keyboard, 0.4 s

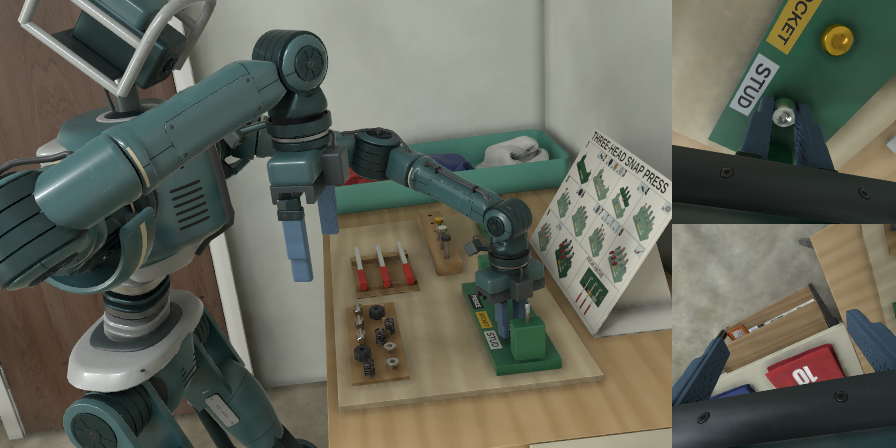R -62 325 717, 0 100 0, 23 0 97, 110. L 229 682 1063, 0 100 0, 93 0 37, 21. Base. Camera 735, -5 39 92, 99 12 0

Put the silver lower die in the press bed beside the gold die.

L> f6 z13
